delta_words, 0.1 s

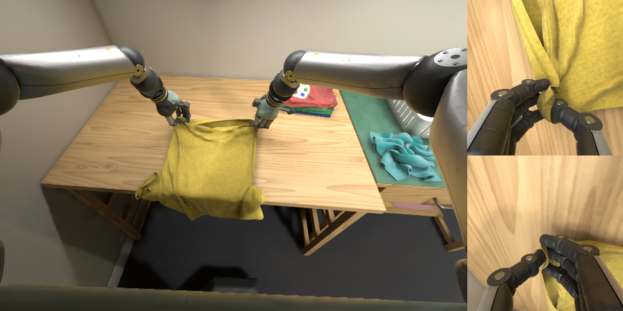R 93 547 595, -26 92 30, -3 31 -95, 0, tips 0 -6 143, 23 2 144, 0 11 148, -23 3 144. L -205 546 605, 25 93 28, -37 36 -86, 0, tips 0 4 142, 23 -3 144, 0 -12 147, -23 -3 144. Base. Head 2 52. Camera 600, 0 79 61, 100 0 0

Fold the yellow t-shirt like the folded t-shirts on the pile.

R right 0t500508496i500500500m500490496r500500499 L right 0t500495498i500500499m500509497r500500500 B502500500
